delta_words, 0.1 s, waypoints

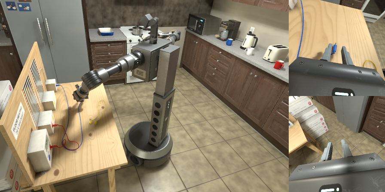R -80 715 2049, -84 53 14, 17 0 99, 30. L -483 915 1301, -17 58 80, 98 -1 21, 30. Base. Camera 976, 3 56 83, 100 -6 0

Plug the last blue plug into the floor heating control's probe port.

R right 1 cw 1 L left 4 down 21 away 10 tipaway 0 B500500500
